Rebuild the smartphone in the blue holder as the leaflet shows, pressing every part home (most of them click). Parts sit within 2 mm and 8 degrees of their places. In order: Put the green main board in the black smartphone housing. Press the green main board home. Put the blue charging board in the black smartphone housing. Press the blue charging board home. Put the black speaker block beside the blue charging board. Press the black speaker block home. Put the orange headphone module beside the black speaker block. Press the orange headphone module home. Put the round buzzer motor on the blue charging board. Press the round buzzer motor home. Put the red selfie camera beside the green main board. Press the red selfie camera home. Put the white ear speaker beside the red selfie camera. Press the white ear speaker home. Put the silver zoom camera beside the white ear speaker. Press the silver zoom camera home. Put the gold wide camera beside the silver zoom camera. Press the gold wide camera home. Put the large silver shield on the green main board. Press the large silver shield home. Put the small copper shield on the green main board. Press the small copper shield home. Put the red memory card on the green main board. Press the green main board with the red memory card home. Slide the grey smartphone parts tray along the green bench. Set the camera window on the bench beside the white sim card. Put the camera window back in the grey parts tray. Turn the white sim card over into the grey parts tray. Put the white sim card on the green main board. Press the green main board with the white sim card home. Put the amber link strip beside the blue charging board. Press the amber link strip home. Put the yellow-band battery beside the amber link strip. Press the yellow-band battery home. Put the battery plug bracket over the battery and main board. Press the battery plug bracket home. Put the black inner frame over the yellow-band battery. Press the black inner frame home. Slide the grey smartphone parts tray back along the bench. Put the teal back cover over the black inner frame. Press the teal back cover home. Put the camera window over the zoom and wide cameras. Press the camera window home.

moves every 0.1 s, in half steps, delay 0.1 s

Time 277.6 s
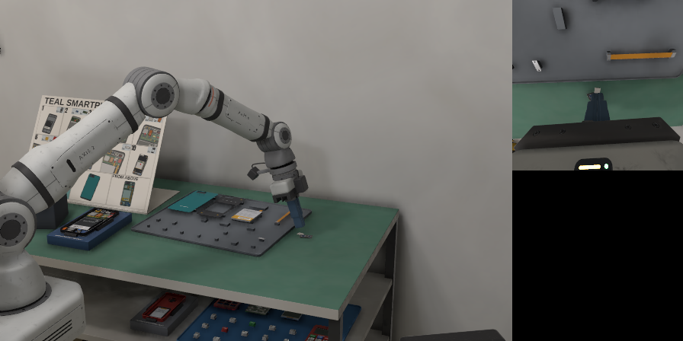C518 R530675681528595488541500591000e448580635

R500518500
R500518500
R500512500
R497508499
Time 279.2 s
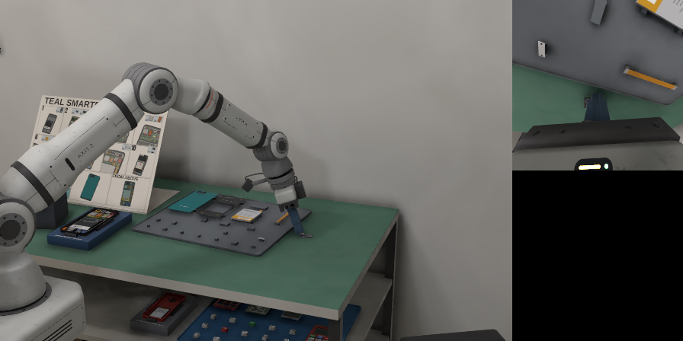C518 R530679682531595499504500600000e448577633

R500484500
R500484500
R500486500
hold
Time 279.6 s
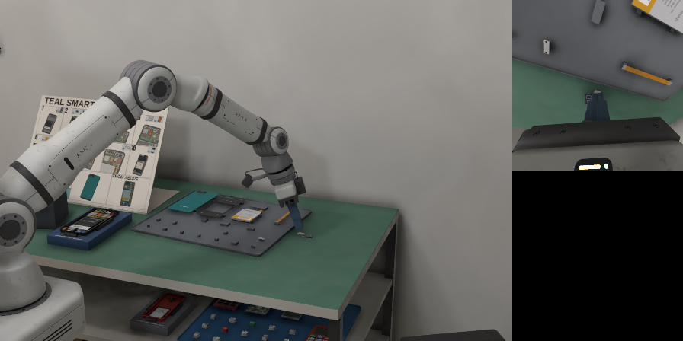C518 R530675682531595499504500600000e447575632

hold
hold
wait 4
R500488500
R501476497501500502500
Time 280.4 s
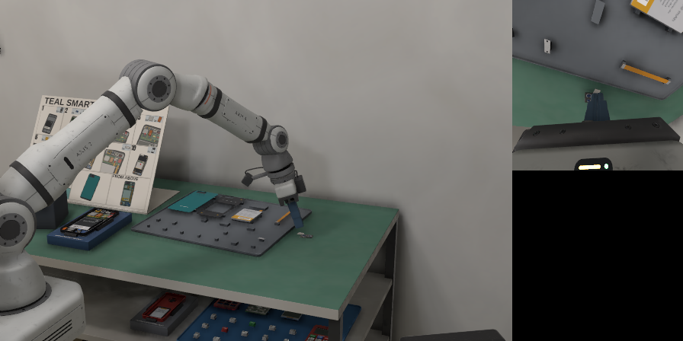C518 R530675682531595499504500600000e447575632

R506476491503506512500
R514486484504514526525
R521496480505518535500
R520500479504518537500
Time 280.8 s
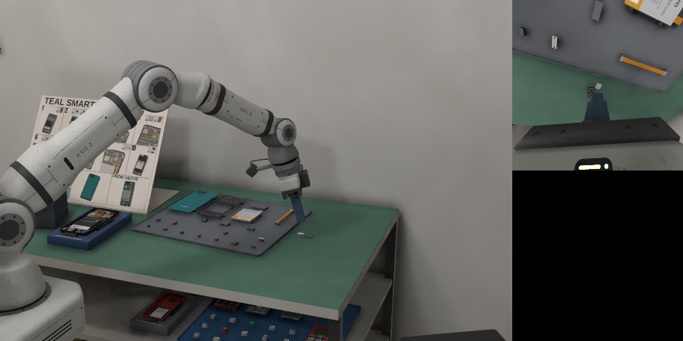C518 R531671680522598499509499600000e449577631

R513506483503514528500
R508512490501510518500
R502514496
R502514499
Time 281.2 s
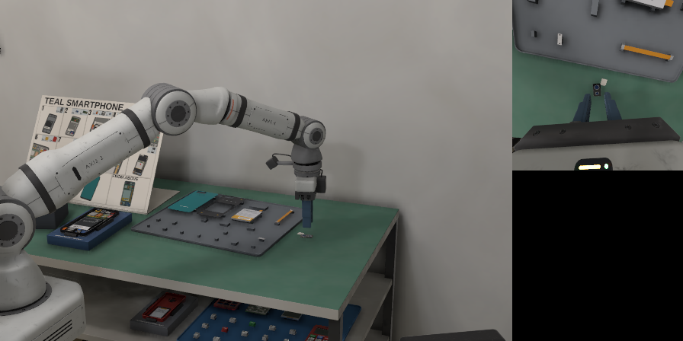C518 R534672677501600501519499598025e458588629

hold
R500502500
hold
hold
hold
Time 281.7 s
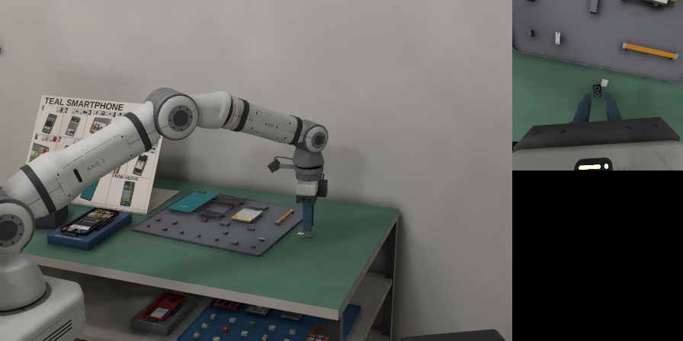C518 R534674677500600500520500598025e458590629

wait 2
R500508500501502502500
R500518500
R502526499500502500500
R499524498500504500500
R499518498
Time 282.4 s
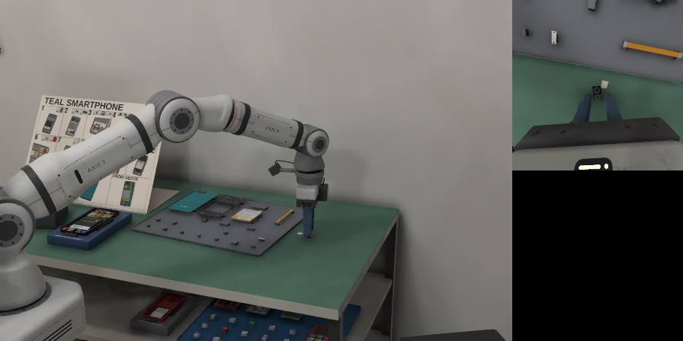C518 R534677677499600501521499598025e459592629

R500510500
hold
R500502500500500500491
hold
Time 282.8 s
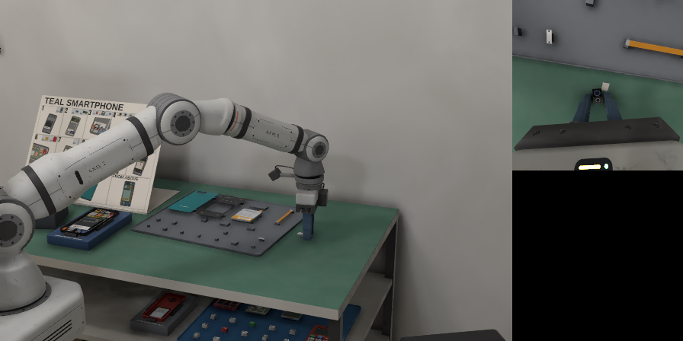C518 R534680677499600501523499597025e459593630

hold
hold
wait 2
R500498500500502500500
R499494498500508500500
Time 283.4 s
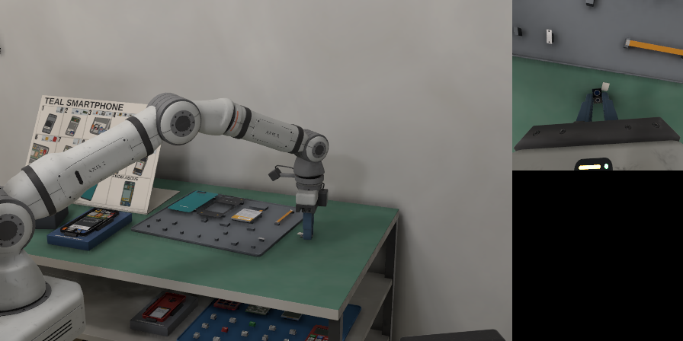C518 R534680676499600501523499597017e459593630

R497492495500520500500
R498496492500528500500
R499502494500522500500
R501506497500510500500
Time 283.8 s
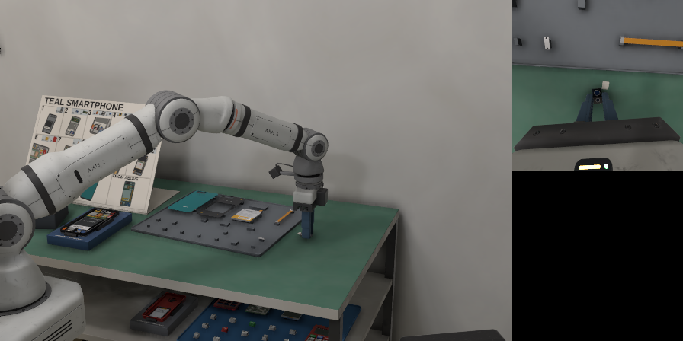C518 R534679676499600501535500594017e459591629

hold
hold
R499500498
hold
